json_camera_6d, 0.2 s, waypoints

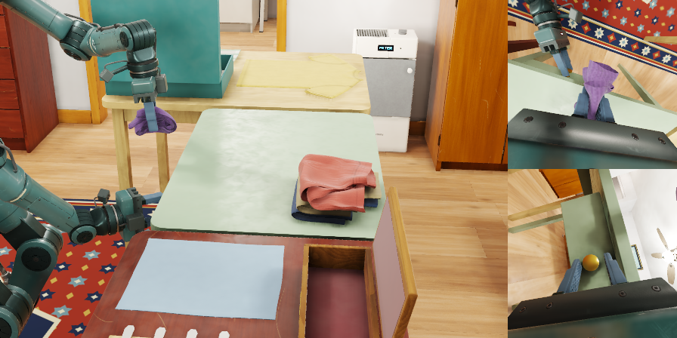R -193 84 1549, 89 -20 41, 0 -90 -44, 42. L -232 -104 1553, 10 90 43, -1 -43 90, 13. Base. Camera 1414, 0 -90 -43
{"right": {"position": [-0.193, 0.084, 1.549], "rotation": [-0.455, -0.390, 0.801, 0.001, -0.900, -0.437], "gripper": 0.042}, "left": {"position": [-0.232, -0.104, 1.553], "rotation": [-0.995, 0.097, 0.034, -0.011, -0.429, 0.903], "gripper": 0.013}, "base": [0.000, 0.000, 0.000]}

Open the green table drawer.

{"right": {"position": [-0.189, 0.084, 1.552], "rotation": [-0.455, -0.388, 0.802, 0.003, -0.901, -0.435], "gripper": 0.042}, "left": {"position": [-0.233, -0.104, 1.553], "rotation": [-0.995, 0.097, 0.034, -0.011, -0.429, 0.903], "gripper": 0.010}, "base": [0.000, 0.000, 0.000]}
